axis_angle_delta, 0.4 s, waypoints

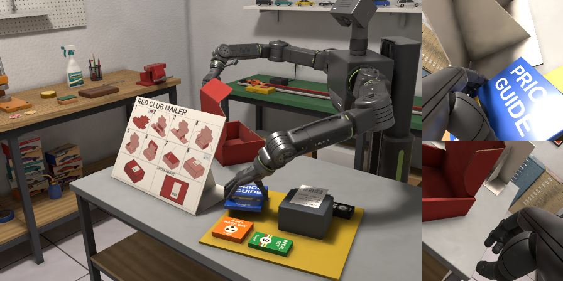R 608 -207 162, -7 14 -99, 62 78 7, 19, tips 13 23 105, 18 55 105, 3 55 105, -10 56 102, -23 58 92. L 528 534 41, -1 -9 -100, -97 25 -1, 81, tips 14 18 99, 18 -96 101, 3 -95 102, -10 -96 99, -24 -87 86. Base. Camera 613 1641 645, 1 -93 -36, -100 0 -4

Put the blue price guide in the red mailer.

right position: 0.0 0.0 0.0; rotation: 0.88 0.08 -0.47 0.3; gripper: 2.0; thumb: 0.0 0.0 0.0; index: 0.1 0.0 0.0; middle: 0.0 0.0 0.0; little: 0.0 0.1 -0.1
left position: -2.7 -0.1 3.7; rotation: -0.74 0.65 -0.15 0.1; thumb: -0.2 -2.2 0.5; index: -0.1 1.7 0.5; middle: 0.0 1.0 0.2; ring: 0.0 0.2 0.1; little: 0.0 -0.1 -0.1
base: 0.0 0.0 0.0
